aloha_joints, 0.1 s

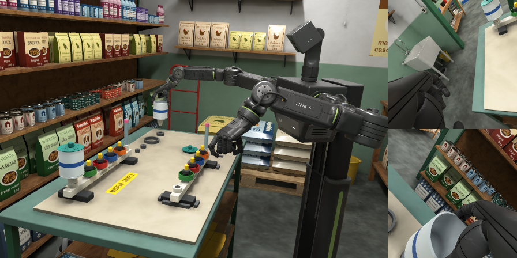R joints 105 68 -110 53 94 -52 7, 579 -615 201, 0 0 -100, 93 -36 0, 74, tips 12 -4 105, 20 83 105, 5 82 105, -8 34 49, -18 34 44. L joints 102 77 -87 103 73 -74 39, 531 405 264, 0 0 -100, -98 -20 1, 28, tips 13 -11 90, 13 -68 92, 5 -37 62, -9 -34 55, -18 -33 50. Torso joints 752. Base. Camera 833 1249 598, -23 -93 -28, -97 22 5
[1.778, 1.340, -1.525, 1.799, 1.280, -1.290, 0.681, 0.35, 0.013, -0.011, 0.090, 0.013, -0.068, 0.092, 0.005, -0.037, 0.062, -0.009, -0.034, 0.055, -0.018, -0.033, 0.050, 1.837, 1.183, -1.914, 0.926, 1.633, -0.909, 0.123, 0.92, 0.012, -0.004, 0.105, 0.020, 0.083, 0.105, 0.005, 0.082, 0.105, -0.008, 0.034, 0.049, -0.018, 0.034, 0.044, 0.752, 0.000, 0.000, 0.000]

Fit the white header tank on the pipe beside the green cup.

[1.778, 1.341, -1.525, 1.800, 1.280, -1.290, 0.681, 0.36, 0.012, -0.011, 0.090, 0.013, -0.068, 0.092, 0.005, -0.037, 0.062, -0.009, -0.034, 0.055, -0.018, -0.033, 0.049, 1.841, 1.182, -1.910, 0.924, 1.634, -0.916, 0.119, 0.74, 0.013, 0.021, 0.106, 0.019, 0.070, 0.107, 0.005, 0.071, 0.105, -0.009, 0.035, 0.048, -0.018, 0.034, 0.043, 0.752, 0.000, 0.000, 0.000]
